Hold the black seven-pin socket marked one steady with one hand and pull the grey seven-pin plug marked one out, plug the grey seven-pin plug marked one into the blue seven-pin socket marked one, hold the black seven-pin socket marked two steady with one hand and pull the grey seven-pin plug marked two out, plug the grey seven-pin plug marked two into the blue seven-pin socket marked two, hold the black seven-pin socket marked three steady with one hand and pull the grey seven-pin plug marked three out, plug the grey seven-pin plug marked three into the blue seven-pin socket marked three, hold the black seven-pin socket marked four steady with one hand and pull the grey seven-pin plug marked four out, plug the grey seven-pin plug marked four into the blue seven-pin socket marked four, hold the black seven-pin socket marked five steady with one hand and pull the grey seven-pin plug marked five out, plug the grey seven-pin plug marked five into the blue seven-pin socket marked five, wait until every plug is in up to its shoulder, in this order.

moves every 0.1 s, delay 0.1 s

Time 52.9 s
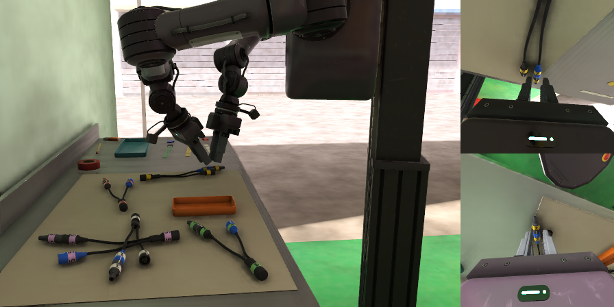C512 R484570548475596484550499414023e522473624 L479569546548583529450499587022e459491454

R502476499 L501475498
R501477499 L501476498
R501482499 L501483499
R500489499 L501489499
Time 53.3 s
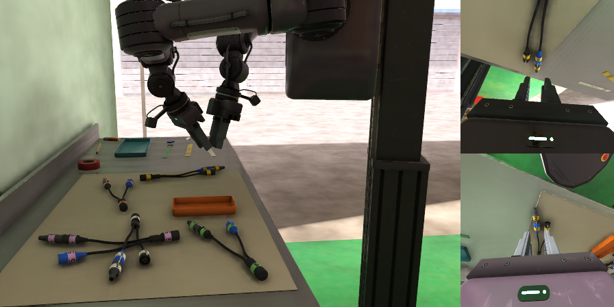C512 R484561549475596485550500414029e523468625 L479560545548583528449500586029e458486453

R500495499
hold
hold
L501499499
hold
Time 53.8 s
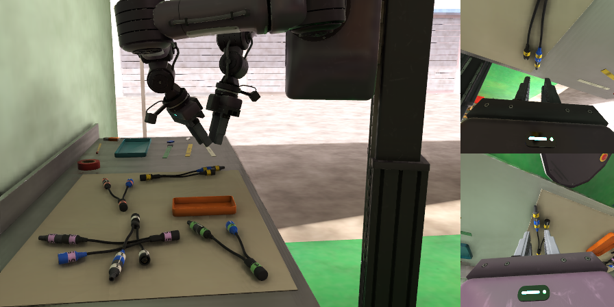C512 R484558549475596485550500414029e524467625 L479558546548583528449500586029e458485453

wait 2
R501500498
hold
R500499498
hold
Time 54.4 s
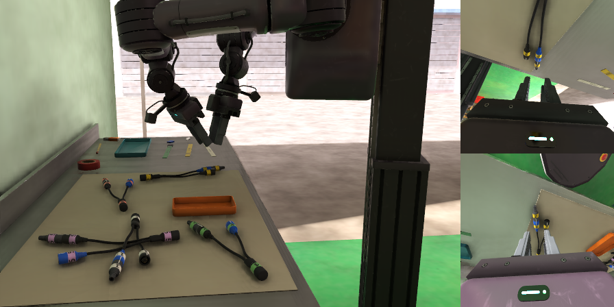C512 R484558548475596485550499414029e524467625 L479558546548583528449500586029e458485453

hold
B502500504
B507501516
B515503533
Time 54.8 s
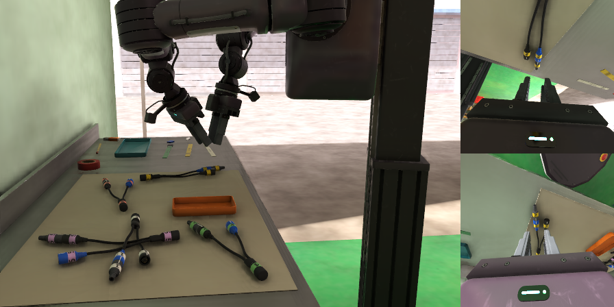C512 R484558548475596485551500414029e523467624 L478557545548583528449500586029e458485453

B522505549
B527507560
B529507564
B528507563
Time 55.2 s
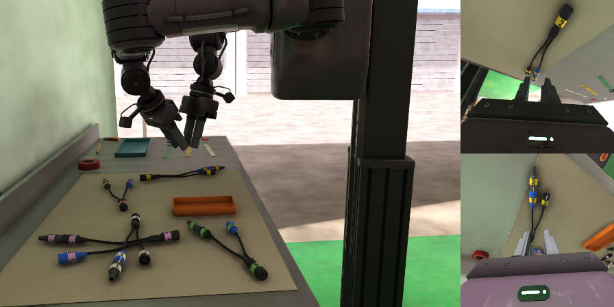C512 R465558534478596481564499423029e496467617 L460558530543583536436500577029e457485439

B525506558
B521505547
B514503532
B506501515
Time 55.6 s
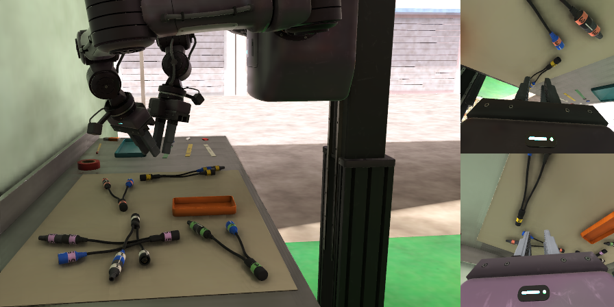C512 R451558517482596478576500435029e465467604 L446558513536583543424500565029e457485420

hold
hold
hold
hold
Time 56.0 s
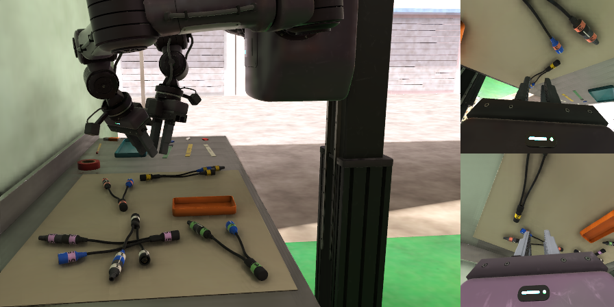C512 R450558516482596477577500436029e461467601 L446557512536583543423500564029e458485418

hold
hold
hold
hold
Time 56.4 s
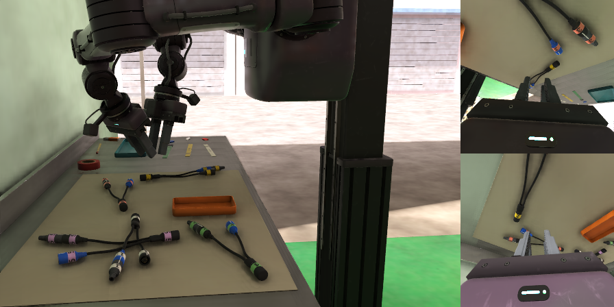C512 R450558516482596477577499436029e461467601 L445558512536583543423500564029e458485418

R501498501499503499500 L498498497502503503500
R499497503497508497500 L494497494504506506500
R497496506495515495500 L489496490507511511500
R495495509494520493500 L486495487509516516500
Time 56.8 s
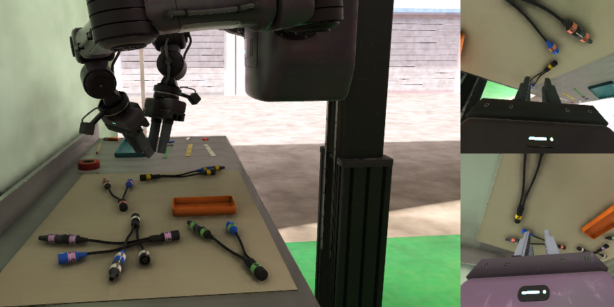C512 R449557517483596476571495429029e463467603 L443557510533583544428492569029e458484417

R493494511493523491500 L485494486510519518500
R491494511492524491500 L485494485510520519500
R490495511493524490500 L486495485508520520500
R488497510493524489500 L488497485507520521500
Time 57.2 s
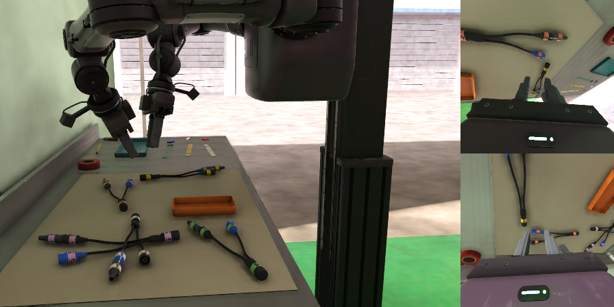C512 R445555522486595471540478411029e472470611 L436555504523585548457465583029e460480410

R486498508494524488500 L490499487506521521500
R484500507495524487500e501499502 L492501488505521521500
R483502506495524487500e497500497 L493502491504521520500
R482503503496524487500e493500497 L494504492502521520500
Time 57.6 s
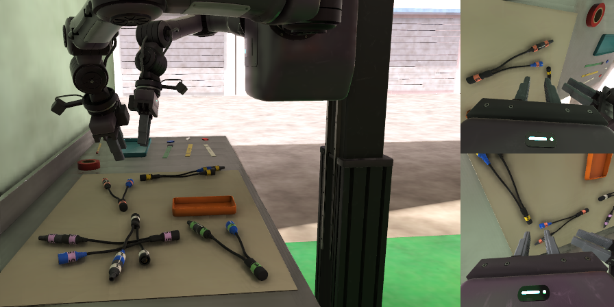C512 R438555526493594466500466406029e476471614 L432555499511586549499450587029e463476403

R481505501496524486500 L495505495501521521500
R480507499497524486500 L495507497501521520500
R481510497498523485500 L495510499499521520500
R481511494499523485500 L495511501498522520500
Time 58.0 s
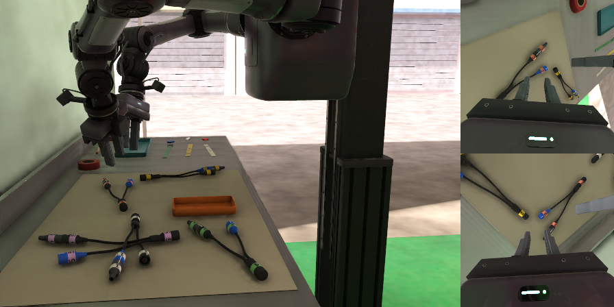C512 R429558527500593463458466416029e472472611 L429558497500587548542456580029e464473401

R481512492500524485500 L495513504497522519500
R482514491501524484500 L494514506496522519500e493495515
R484515490501522485500e477505479 L493515507495521518500
R486514489502521486500 L492514507494520516500
